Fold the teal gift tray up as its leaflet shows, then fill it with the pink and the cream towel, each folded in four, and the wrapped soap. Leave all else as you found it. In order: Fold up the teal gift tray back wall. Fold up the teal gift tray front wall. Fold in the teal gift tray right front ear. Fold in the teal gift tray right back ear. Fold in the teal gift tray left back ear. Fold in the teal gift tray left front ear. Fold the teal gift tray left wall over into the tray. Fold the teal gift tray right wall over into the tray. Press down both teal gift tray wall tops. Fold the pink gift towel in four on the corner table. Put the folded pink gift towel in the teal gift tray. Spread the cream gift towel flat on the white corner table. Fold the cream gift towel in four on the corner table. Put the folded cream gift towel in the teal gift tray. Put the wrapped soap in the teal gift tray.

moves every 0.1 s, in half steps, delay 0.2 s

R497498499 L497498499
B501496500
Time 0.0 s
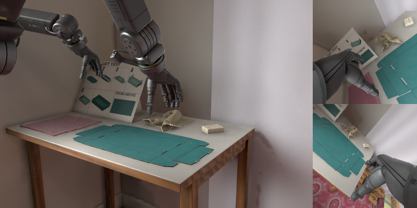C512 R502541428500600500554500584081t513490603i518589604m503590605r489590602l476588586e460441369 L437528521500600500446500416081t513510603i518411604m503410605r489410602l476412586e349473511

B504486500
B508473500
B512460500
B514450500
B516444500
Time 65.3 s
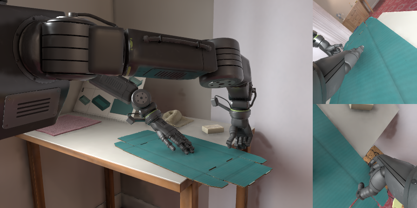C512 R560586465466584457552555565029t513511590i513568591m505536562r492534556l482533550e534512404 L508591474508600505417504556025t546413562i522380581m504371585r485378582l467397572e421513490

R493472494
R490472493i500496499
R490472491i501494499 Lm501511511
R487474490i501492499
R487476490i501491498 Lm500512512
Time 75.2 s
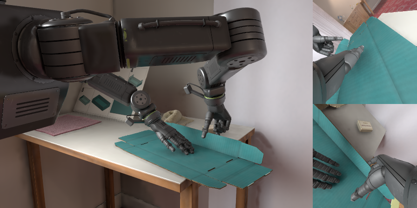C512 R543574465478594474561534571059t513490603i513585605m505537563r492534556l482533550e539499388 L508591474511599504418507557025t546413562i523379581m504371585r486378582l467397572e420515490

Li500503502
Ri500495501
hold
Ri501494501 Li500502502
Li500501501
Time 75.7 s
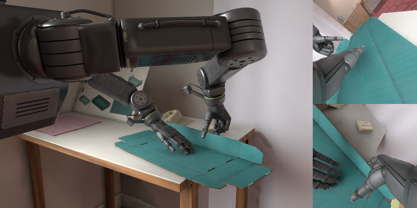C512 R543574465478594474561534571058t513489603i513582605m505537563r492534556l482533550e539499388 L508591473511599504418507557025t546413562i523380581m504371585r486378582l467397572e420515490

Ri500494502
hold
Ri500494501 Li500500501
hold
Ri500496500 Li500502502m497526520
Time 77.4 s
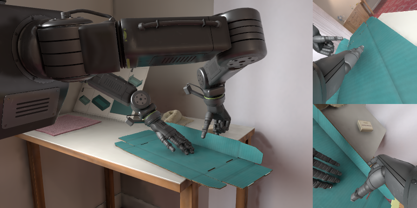C512 R543574465478594474561534571057t513489603i513582605m505537563r492534556l482533550e539499388 L508591474511599504418506557025t546413562i523380581m504371585r486378582l467397572e420515490

Ri501497501
hold
Ri500496501 Lm496525519
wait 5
Li500502503
hold
Ri501497500 Lm497525519
Li500502502
hold
Ri500497501 Li500501501m496526519
hold
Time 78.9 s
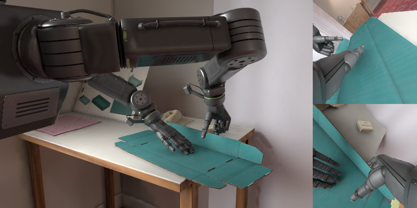C512 R543574465478594474561535571057t513489603i513581605m505537563r492534556l482533550e539499388 L508591474511599504418507557025t546413562i522379582m504371585r486378582l467397572e420515490

Ri500496501 Li500502502
Ri500495501 Li500502501
Li500502502
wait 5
R497498497
R493496494
R489492490
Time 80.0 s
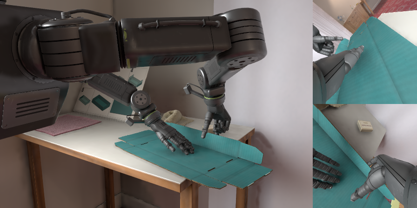C512 R543574465478594474561534571057t513489603i513581606m505537563r492534556l482533550e539499388 L508591474511599504418507557025t546413562i522379581m504371585r486378582l467397572e420515490

R485490485
R480490480
R478490479
R477494477i500492502
R475496478
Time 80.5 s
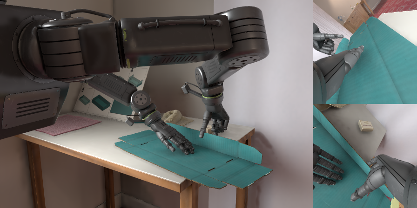C512 R541573463478594473561535571058t513489603i513584605m505537563r492534556l482533550e539499386 L508591474511599504418507557025t546413562i522379581m504371585r486378582l467397572e420515490

R475500478i501489502 Lm497526520
R475504478i501487503
R478506481
R483508486 Lm496526520
R489506490
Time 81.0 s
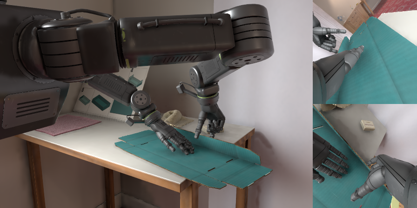C512 R537572460478594474561534571061t513489603i513589604m505537563r492534556l482533550e540498382 L508591474511599504418507557025t546413562i523379581m504371585r486378582l467397572e420515490

R492504492 Li499502503
hold
hold
Li500502502m496527520
hold
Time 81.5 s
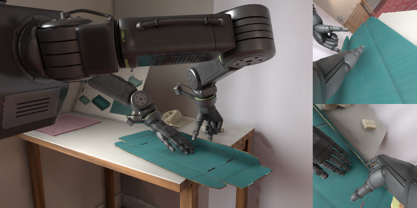C512 R535573458478594474561534571061t513489603i513589603m505537563r492534556l482533550e540499381 L508591474511599504418507557025t546413562i522379581m504371585r486378582l467397572e420515490

hold
hold
Li500502502
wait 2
R503498503
R509494509
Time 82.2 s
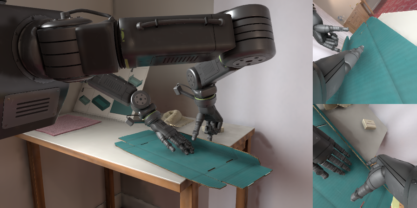C512 R535573457478594474561534571061t513489603i513589604m505537563r492534556l482533550e540499381 L508591474511599504418507557025t546413562i522379581m504371585r486378582l467397572e420515490

R519492518
R526492524 Li500502502
R529496526
R532500527
R529502526e495498524
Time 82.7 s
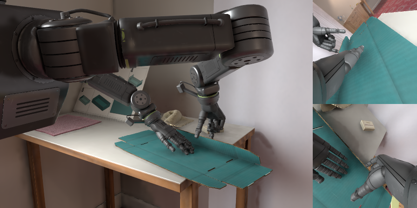C512 R538571460478594474561534571058t513489603i513583606m505537563r492534556l482533550e540498383 L508591474511599504418507557025t546413562i522380581m504371585r486378582l467397572e420515490

R525504522e495496524 Lm496526520
R515506515i500497500e497500517
Ri500499500e498500510
hold
Ri500500501 Li500503503
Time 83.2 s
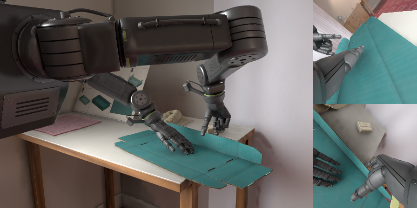C512 R542572465478594474561535571055t513489603i513578606m505537563r492534556l482533550e539498387 L508591474511599504418506557025t546413562i522379581m503371585r486378582l467397572e420515490

Ri500499500
Ri500499500 Lm496527520
Ri500499500 Li500503504
R501500502i500500499
R503502503 Li500503503
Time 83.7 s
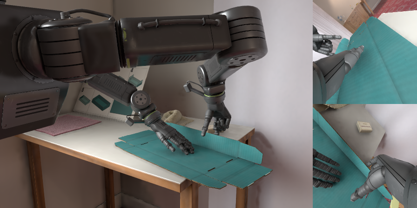C512 R543572465478594474561534571057t513489603i513581606m505537563r492534556l482533550e539498388 L508591473511599504418506557025t546413562i522380581m503371585r486378582l467397572e420515490

Lm497527520
Ri500499501
Ri500498501
Ri500497501 Li500502503
Ri500496501
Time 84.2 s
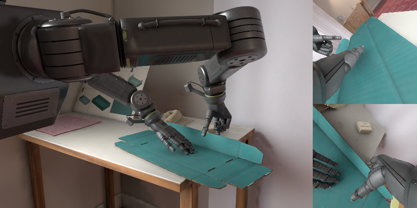C512 R543572465478594474561535571058t513489603i513582605m505537563r492534556l482533550e539499388 L508591473511599504418507557025t546413562i522380581m504371586r486378582l467397572e420515490

hold
hold
Li501502502
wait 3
Ri500497500
Ri500498500
Li500502502
hold
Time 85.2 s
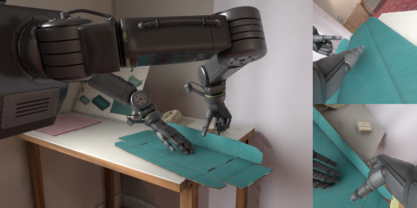C512 R543572465478594474561534571057t513489603i513581605m505537563r492534556l482533550e539499388 L508591474511599504418507557025t546413562i523380581m504371585r486378582l467397572e420515490

Ri500497501
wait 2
Ri500496501
hold
Ri500497500
hold
Ri500498500
hold
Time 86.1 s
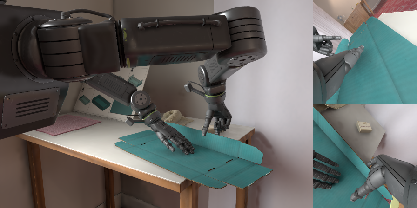C512 R543572465478594474561534571057t513489603i513581606m505537563r492534556l482533550e539499388 L508591474511599504418507557025t546413562i522380581m504371585r486378582l467397572e420515490

hold
Ri500497501
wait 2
R503504503
R507508506
R510514509 Li500501502
R511516510
R512516512i500499500
R511514510i500502500 Li500501501
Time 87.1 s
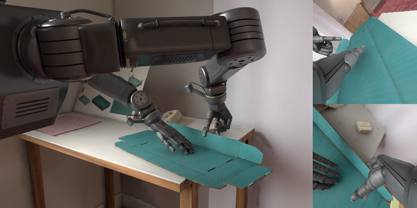C512 R544573466478594474561534571056t513489603i513580606m505537563r492534556l482533550e539499389 L508591473511599504418507557025t546413562i522380581m504371585r486378582l467397572e420515490

R508510508i500508498 Li500502502
Ri500509498 Li501501501
Ri500507498
hold
hold
